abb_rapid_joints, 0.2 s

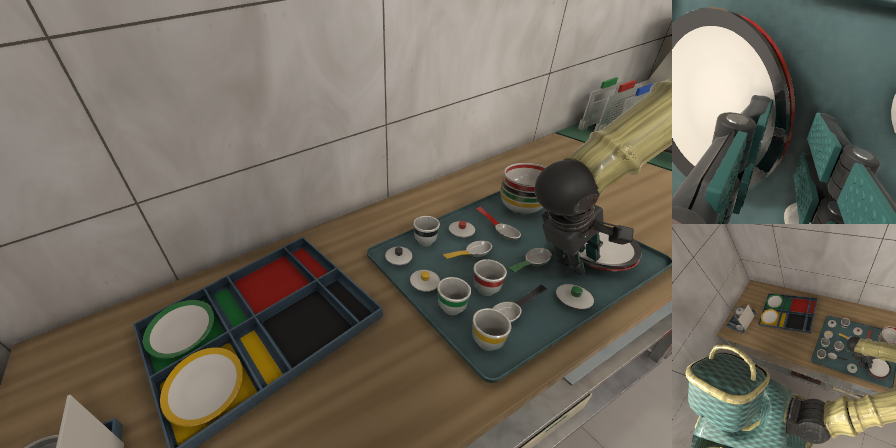R joints 143 60 6 134 -107 -77 74, 455 -496 40, -9 -49 -87, 16 85 -50, 28. Torso joints 673. Base. Camera 299 162 559, 68 -43 -59, -60 -79 -11
MoveAbsJ [143.1,59.5,5.5,134.5,-107.0,-77.0,74.1], vmax, fine, tool0;
g_MoveTo 28.1;
Set_torso [673.2];
Set_base [0.0,0.0,0.0];

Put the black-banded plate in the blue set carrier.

MoveAbsJ [143.1,59.5,5.4,134.5,-107.0,-76.9,74.1], vmax, fine, tool0;
g_MoveTo 28.0;
Set_base [0.1,0.0,0.0];
